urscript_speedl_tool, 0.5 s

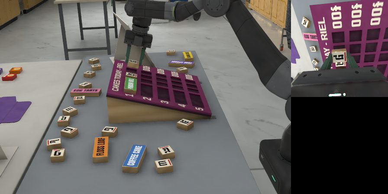R -73 463 1541, -25 97 -1, 97 25 1, 45. Base. Camera 1424, -2 38 93, 100 5 0

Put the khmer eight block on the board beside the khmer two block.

speedl(in_tool([0.001, -0.002, 0.022, 0.00, 0.00, 0.00]), a=5)
rq_move(177)
set_base([0.000, 0.000, 0.000])
